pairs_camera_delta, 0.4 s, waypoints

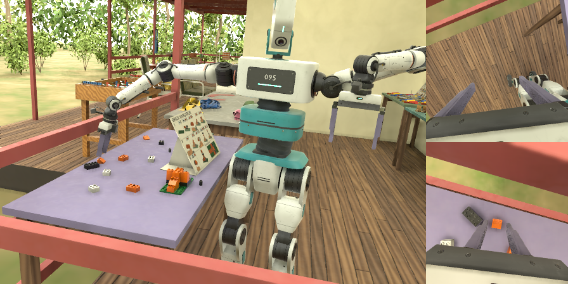R -554 51 1803, -30 91 28, 11 -26 96, 52. L 476 -1 1238, -7 96 26, -91 -17 39, 128. Base. Camera 618, 7 -96 -26

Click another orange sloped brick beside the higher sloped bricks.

R: position x=-3 y=+34 z=+9 | L: position x=+0 y=+0 z=+0 | base forward=+0 left=+0 turn_left=+0.0
